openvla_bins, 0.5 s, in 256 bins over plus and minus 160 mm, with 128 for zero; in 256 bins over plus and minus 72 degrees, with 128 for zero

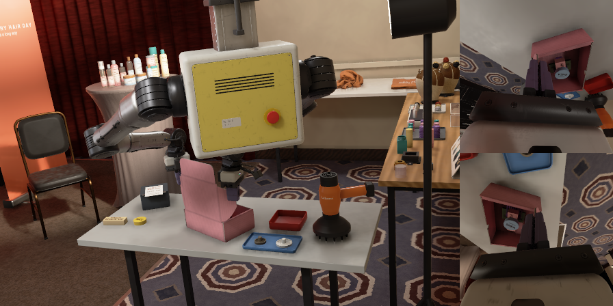R 12 151 1783, 6 95 30, -33 30 -90, 2. L -193 108 2004, 12 97 23, 96 -17 20, 2. Base. Camera 830, -11 -95 -28

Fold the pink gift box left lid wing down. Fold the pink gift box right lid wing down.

129 121 151 122 76 113 1 152 126 126 134 180 144 1 128 128 128
